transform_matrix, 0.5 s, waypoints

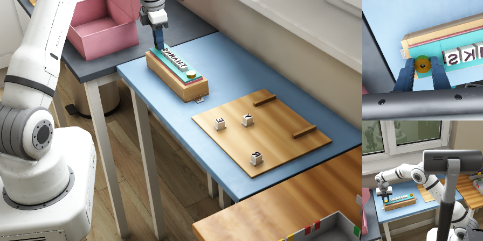R 362 548 79, 1 0 -100, 24 -97 0, 25. Camera 398 -949 877, 0 81 -59, 99 -7 -9
matrix: 0.971 0.239 0.008 0.362 0.239 -0.971 0.001 0.548 0.008 0.000 -1.000 0.079; gripper: 0.025

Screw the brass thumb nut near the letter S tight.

matrix: 0.640 -0.769 0.009 0.362 -0.769 -0.640 0.002 0.548 0.004 -0.008 -1.000 0.078; gripper: 0.016
